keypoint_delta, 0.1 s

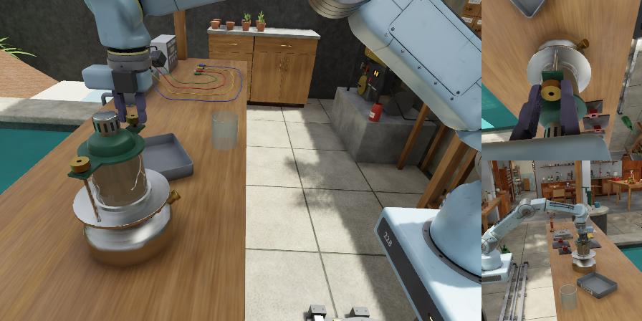R -181 220 475, 0 100 0, 100 0 -3, 25. Base. Camera 460, 3 55 84, 100 -5 0

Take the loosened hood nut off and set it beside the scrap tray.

R500498500510500500491500500 B500500500
